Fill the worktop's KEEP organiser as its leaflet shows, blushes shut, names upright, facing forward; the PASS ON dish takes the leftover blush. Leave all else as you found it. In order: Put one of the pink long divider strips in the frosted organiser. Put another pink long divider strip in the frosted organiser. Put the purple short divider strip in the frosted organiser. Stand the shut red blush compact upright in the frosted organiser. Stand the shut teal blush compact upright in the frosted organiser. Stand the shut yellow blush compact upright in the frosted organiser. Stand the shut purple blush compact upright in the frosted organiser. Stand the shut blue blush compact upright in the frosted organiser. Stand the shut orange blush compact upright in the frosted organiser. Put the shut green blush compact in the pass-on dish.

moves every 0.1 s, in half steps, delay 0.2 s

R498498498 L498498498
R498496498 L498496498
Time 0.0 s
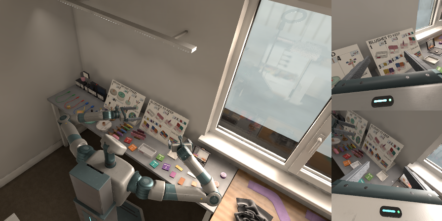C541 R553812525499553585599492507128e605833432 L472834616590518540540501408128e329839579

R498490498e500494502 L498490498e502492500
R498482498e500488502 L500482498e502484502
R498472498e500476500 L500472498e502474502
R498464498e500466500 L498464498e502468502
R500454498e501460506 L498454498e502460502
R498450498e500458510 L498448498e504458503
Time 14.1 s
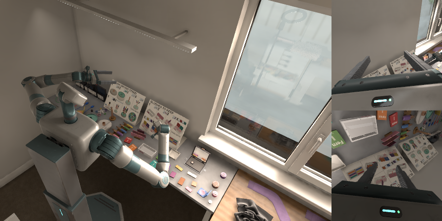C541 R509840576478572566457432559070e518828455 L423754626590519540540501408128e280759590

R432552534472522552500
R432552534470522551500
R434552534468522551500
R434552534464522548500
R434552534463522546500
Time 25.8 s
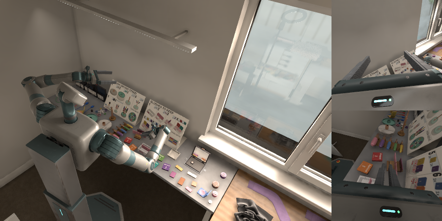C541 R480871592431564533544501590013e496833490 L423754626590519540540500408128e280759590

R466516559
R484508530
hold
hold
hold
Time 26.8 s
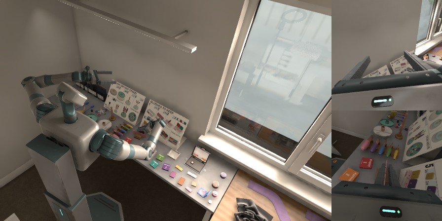C541 R472873605430564530540500592013e492827504 L423754626590518540540500408128e280759589

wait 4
R501512496502500500511
R501524496
R501534496
R500532498
R500532498
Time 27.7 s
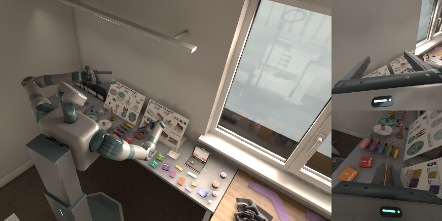C541 R473876605430564531540500592024e491827504 L423754626590518540540500408128e280759589

R501528496
R501518496
R501508496
hold
hold
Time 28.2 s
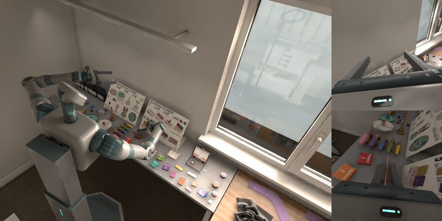C541 R473883605430564531540500592024e490827505 L423754626590518540540500408128e280759589

hold
hold
hold
R500498498500500500476
hold
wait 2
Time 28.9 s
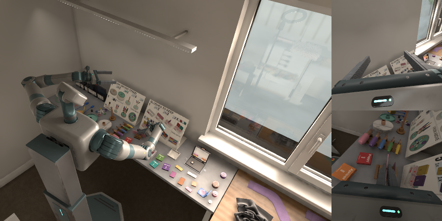C541 R473883605430564531540500592002e490827505 L423754626590518540540500408128e280759589

R501484496
R501464496
R503444494
R505432487
R515434464500502500500
R527444432500506500500
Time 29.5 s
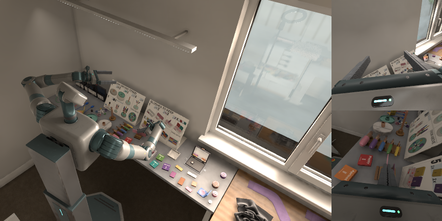C541 R473877605430565531540500592002e492828503 L423754626590518540540500408128e280759589

R541458404498510500500
R548468389498510500500
R549476381498510500500
R550482379498510500500
R550490379498510500500
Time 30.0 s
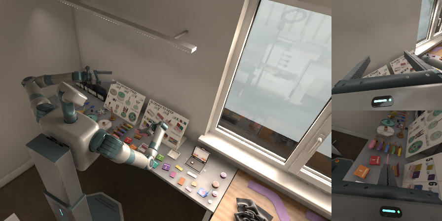C541 R480866587434566535546499589002e497836482 L423754626590518539540500408128e280759589

R551496382498512500500
R545510395500510502500
R534526419500508502500
R520536449
R511534476
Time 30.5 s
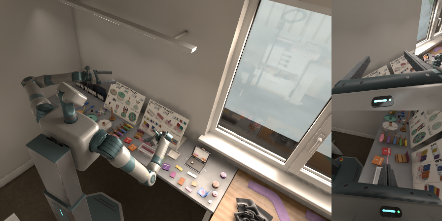C541 R490865564437567540554500584002e500840461 L423754626590518540540500408128e280759589

R504524491
R501512496
R498504498500500498500
hold
hold
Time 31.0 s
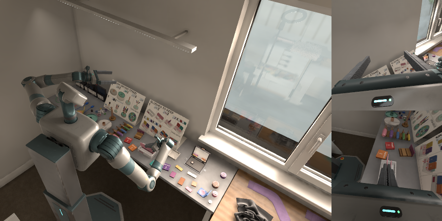C541 R493871557438567541555500584002e499841454 L423754626590519540540500408128e280759590

hold
hold
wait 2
R498506498
R498514498
R498516498
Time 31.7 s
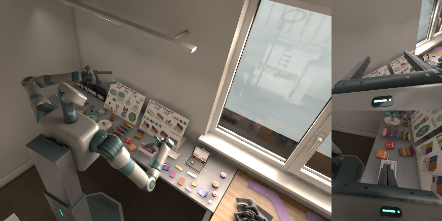C541 R493872557438567541555500584002e499842454 L423754626590518540540500408128e280759590

R500512500
R500508500
R498506500
R496504499
R496504499
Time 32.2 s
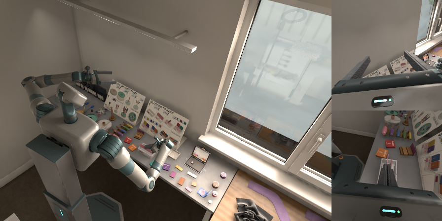C541 R493875558438567541555500584002e498842454 L423754626590518540540500408128e280759590

R498504500500500502500
R500506498501500504500
R503508496503500505500
R503508496505502505500
hold
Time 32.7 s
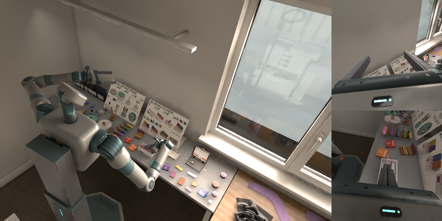C541 R492876558437566541555500584002e498842454 L423754626590518540540500408128e280759590

hold
R500498498500500500500
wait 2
R500510498
R500520498
R498528498
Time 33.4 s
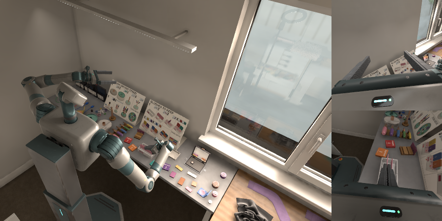C541 R492878558436564542555500583002e497843453 L423754626590518540540500408128e280759590

R500528498
R498520498
hold
hold
hold
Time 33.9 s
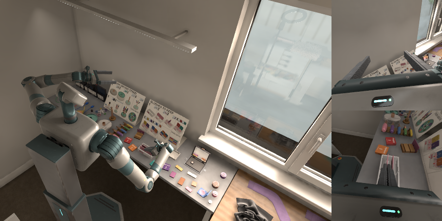C541 R492883558436564542555500583002e496843453 L423754626590518540540500408128e280759590

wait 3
R500498500
hold
hold
R498498498500500500511
hold
hold
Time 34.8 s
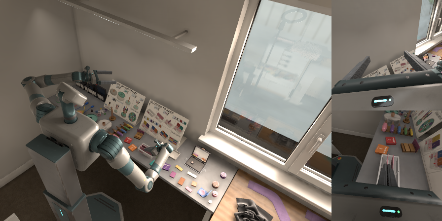C541 R492883558436564542555500583007e496843454 L423754626590518540540500408128e280759590

R500500498
R500486498
R500462498
R498442508
R494434523498498498500
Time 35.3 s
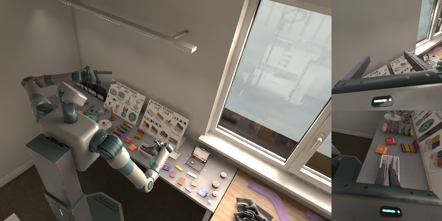C541 R492881558436564542555500583013e496843453 L423754626590518540540500408128e280759590

R484442552497494495500
R474462581496492491500
R468480604496490489500
R464490613494488489500
R466496616494488489500
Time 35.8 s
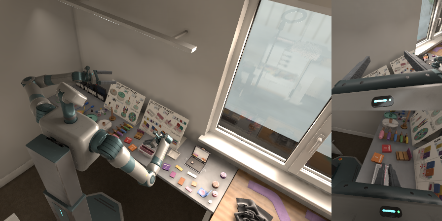C541 R488871571437568538552500586013e499840468 L423754626590519540540501408128e280759590

R466500616494490487500
R466504616494490487500
R466508614494490487500
R468512604496490487500
R473516588496492489500
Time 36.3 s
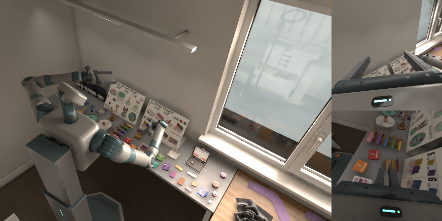C541 R480871599440575528543501590013e496829498 L423754626590518540540500408128e280759590

R482512562498494491500
R492506529
hold
hold
hold
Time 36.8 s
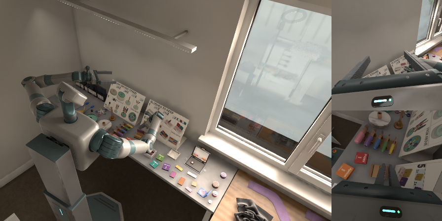C541 R476874612443579523539501592013e492819513 L423754627590518540540500408128e280759590

hold
hold
hold
hold
hold
